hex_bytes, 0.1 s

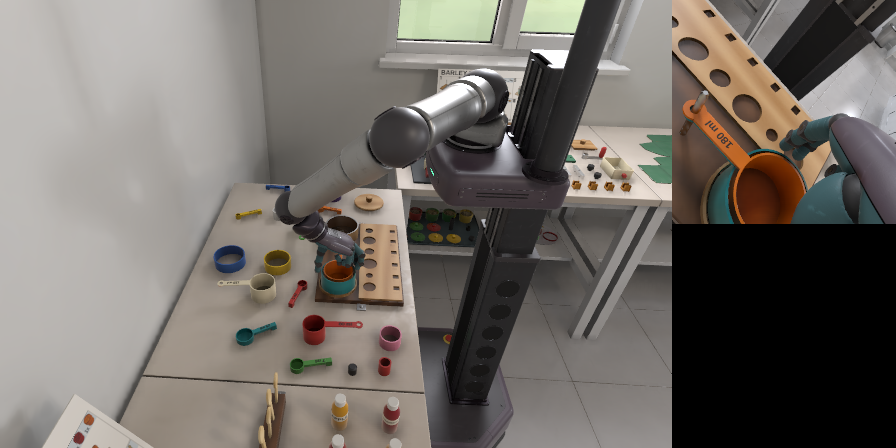R 16 765 862, 0 100 -1, 98 0 21, 89, tips 15 -5 124, 24 99 126, 6 98 125, -10 41 66, -21 40 59. Base. Camera 845, 1 59 81, 100 -2 0

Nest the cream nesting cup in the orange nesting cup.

8017847837FE8006FD111800800800800800800800800800800800800800800800800800800
